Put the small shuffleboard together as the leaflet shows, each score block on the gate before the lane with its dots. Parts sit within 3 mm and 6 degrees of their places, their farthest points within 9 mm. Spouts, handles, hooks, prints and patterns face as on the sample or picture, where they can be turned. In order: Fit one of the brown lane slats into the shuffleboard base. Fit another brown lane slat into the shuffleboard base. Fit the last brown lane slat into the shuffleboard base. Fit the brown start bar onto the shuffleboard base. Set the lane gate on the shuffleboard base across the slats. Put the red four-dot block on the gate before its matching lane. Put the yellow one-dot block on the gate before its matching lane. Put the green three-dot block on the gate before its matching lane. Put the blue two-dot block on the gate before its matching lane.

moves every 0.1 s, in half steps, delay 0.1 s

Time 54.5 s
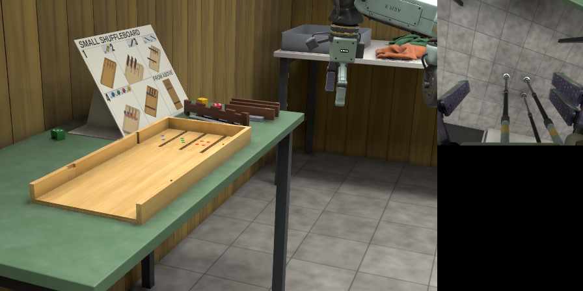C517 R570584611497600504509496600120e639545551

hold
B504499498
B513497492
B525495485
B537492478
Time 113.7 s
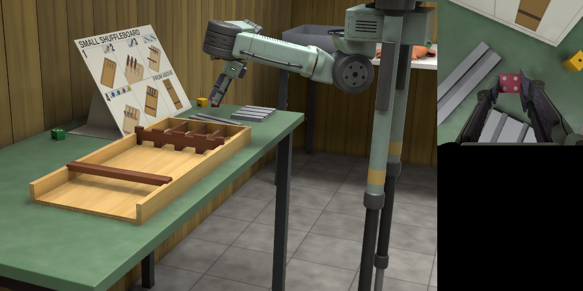C517 R499620761457590501501499600030e503559673

R484480391498512499500
R484480391498512499500
R484480391498510499500
R484484393498510499500
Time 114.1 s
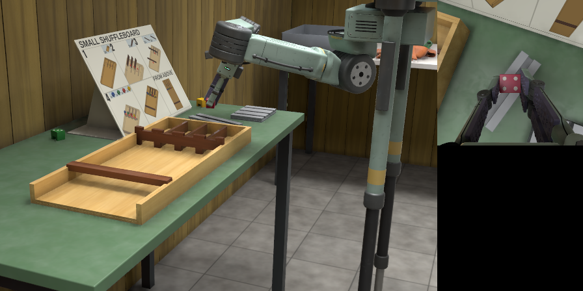C517 R495615737458590504509499600030e510558645

R484486393500512500500
R483484392500512500500e573524383
R484484391498512499500
R484486393498512499500
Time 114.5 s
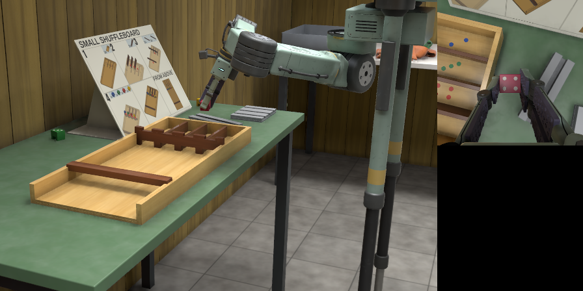C517 R491612714458591508519499598030e526562619

R483488395500512500500
R484488391499512502500
R484488391497512501500
R483488392498512499500
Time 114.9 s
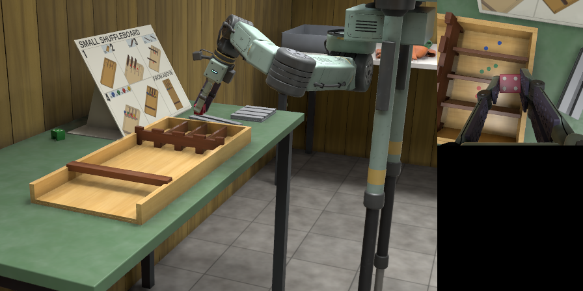C517 R487609691459590512528500596030e547569601

R484492393500510500500
R484496393500510500500
R485500396498512499500
R487510412498510499500
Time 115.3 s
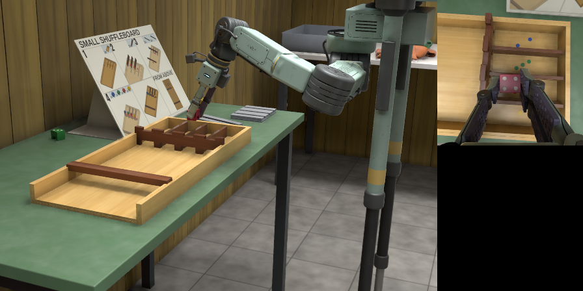C517 R484608668461591516536499593030e565577593

R489520432499508502500
R493526462
R499524487
R500514500
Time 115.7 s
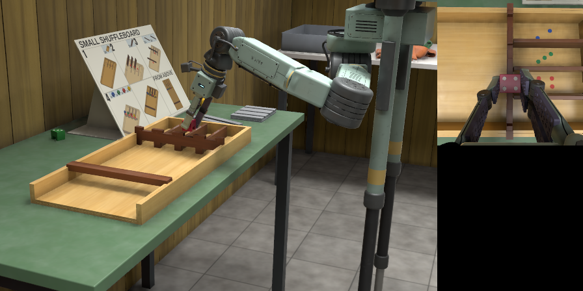C517 R482612658461590517539500592030e572582591

hold
hold
hold
R500506500
R500510500
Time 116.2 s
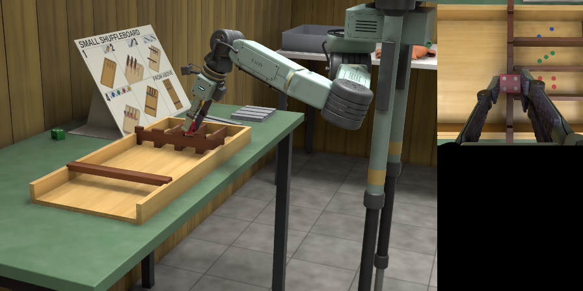C517 R482613658461590517539500592030e572583591

R500512500
R500510500
R501510498
R501512498
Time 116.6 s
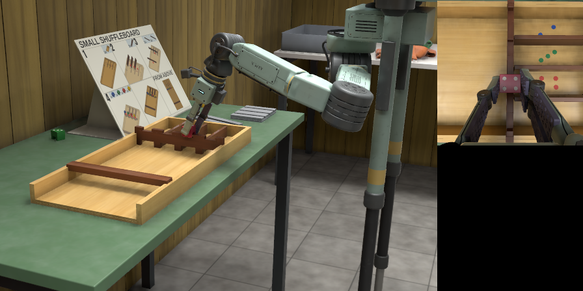C517 R482615658460590517539500592030e572584591

R500516500e499516502
R500516500
R500510500
hold
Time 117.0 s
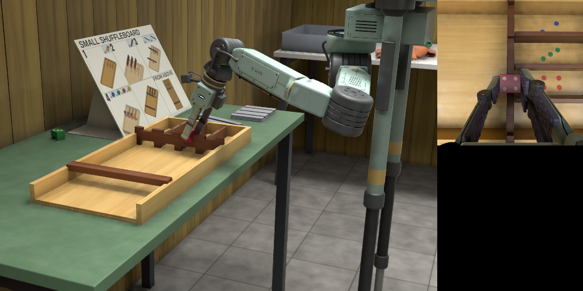C517 R482619658460590517539500592030e573586591

R500502500499502497500
hold
R500502500500500500500
hold
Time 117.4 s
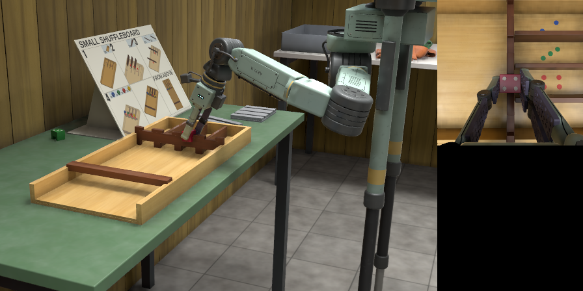C517 R482618658461590517540500592030e573586591

hold
R500502500501500498510
R500502500500500500509
hold
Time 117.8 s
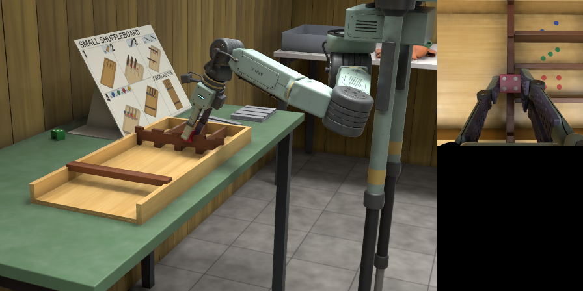C517 R482619658461590517539499592033e573586591

hold
R500498500498500499508
R500484500
R500468504
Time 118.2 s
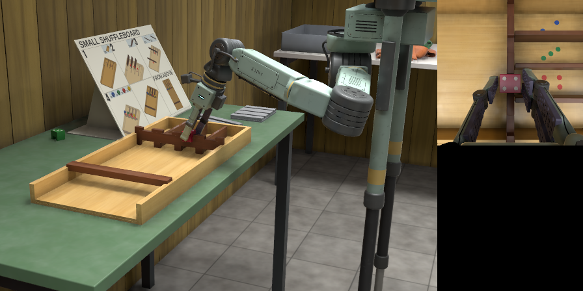C517 R482618658461591516540500592041e573586591

R501446522500496500500
R501432540500490500500
R500440571500484500500
R502458595500478500508
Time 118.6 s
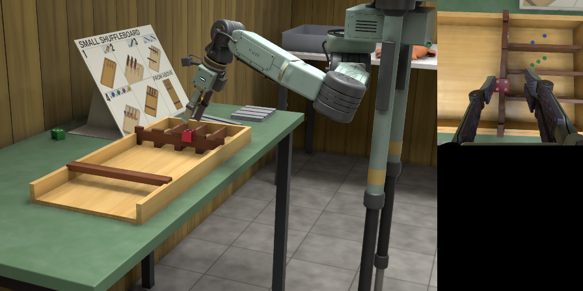C517 R482605667460591514533500594048e564575593

R502472610500474500500
R503480613502474501500
R502486614502474501500
R503490613500474500500
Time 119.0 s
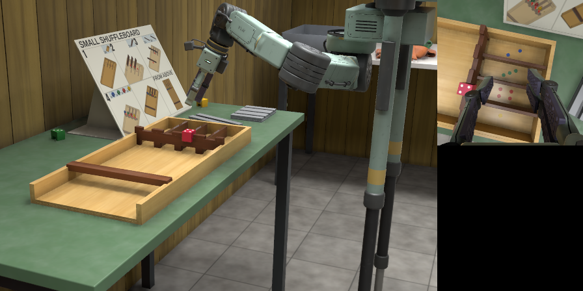C517 R483600691458591506514500599056e544560605

R503492615501474498500
R503494613503474499500
R502496614502472501500
R503498613500474500500
